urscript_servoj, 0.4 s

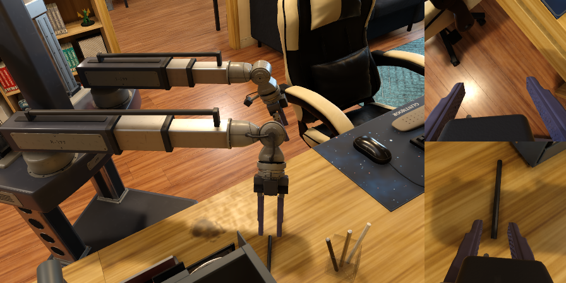R joints -8 121 128 -35 -90 90, 711 -212 38, 8 -57 -82, -99 -14 0, 32. L joints 5 63 97 0 -70 5, 689 227 8, 34 3 -94, 17 -99 3, 80. Torso joints 493. Camera 793 -670 721, -31 71 -64, 95 30 -12
servoj([-0.1460, 0.121, 0.128, -0.6160, -1.5762, 1.5768]) # right
rq_move(152) # right
servoj([0.0888, 0.063, 0.097, -0.0024, -1.2245, 0.0856]) # left
rq_move(0) # left
set_torso([0.493])

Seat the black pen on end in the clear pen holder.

servoj([-0.1131, 0.120, 0.128, -0.5252, -1.5556, 1.5503]) # right
